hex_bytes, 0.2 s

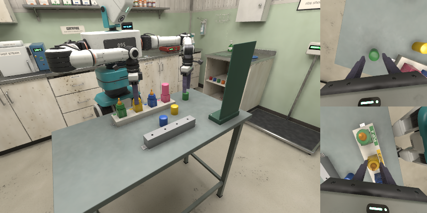R -146 382 764, 0 100 0, -12 0 99, 45. L 168 407 962, 0 100 0, -46 0 -89, 66. Base. Camera 485, -2 49 87, 100 3 0

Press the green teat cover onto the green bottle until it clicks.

8008008007FE804C4FB8A8008008008008008007B9800800800
